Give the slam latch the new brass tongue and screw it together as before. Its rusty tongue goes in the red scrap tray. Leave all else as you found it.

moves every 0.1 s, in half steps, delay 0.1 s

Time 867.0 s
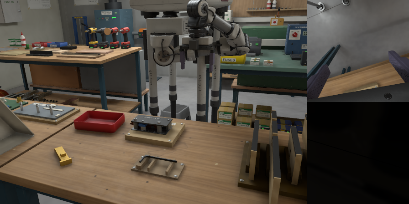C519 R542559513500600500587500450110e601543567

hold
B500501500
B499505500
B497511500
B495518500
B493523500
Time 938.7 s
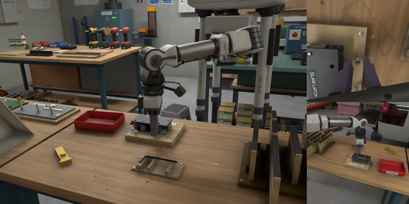C519 R498590438500600500490500401020e580527478

R500434503500514503540
R499412507502532507540
R497404513504562517540
R496414517504588522540e530502499
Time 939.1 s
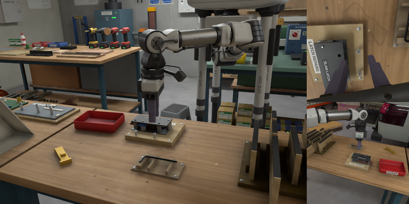C519 R498577439497600501475500403045e580523479

R497442519501606530500
R496468520495614533500
R496488520488616538500
R494494522483614541500
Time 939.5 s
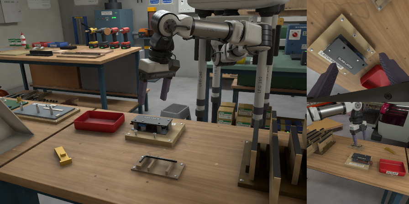C519 R497566443476597509413483453078e590528478

R496498523479612543500
R494498522472610544500
R494498522468608546500
R496498520462604549500
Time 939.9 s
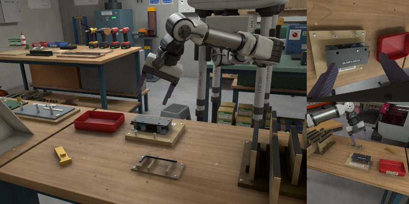C519 R496565447458589517416455528078e598540476

R496498523457600553500
R497498521451598553500
R497496521447594555500
R497498521443590556500
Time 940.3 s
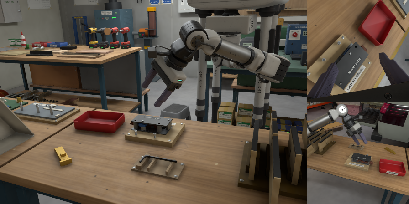C519 R495564452441577524473454585078e604555476

R496512520440584557500
R497532519441574555500
R498562514455556543500e510602522
R499582510469536529500e507596525
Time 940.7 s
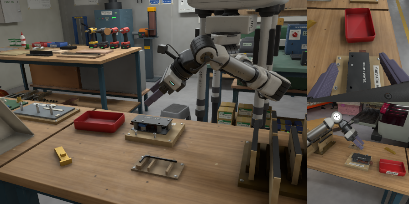C519 R495568455430565529527487595078e606568478

R499584507485518514500
R500572503
R500550500
R500532500
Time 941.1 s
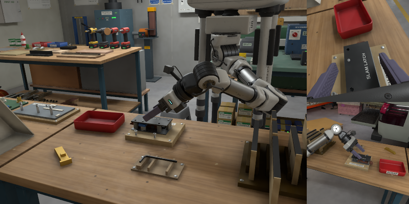C519 R495584456427561531539500592078e607584482

R500516500
hold
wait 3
R500498500499500502460
R500498500499500502460
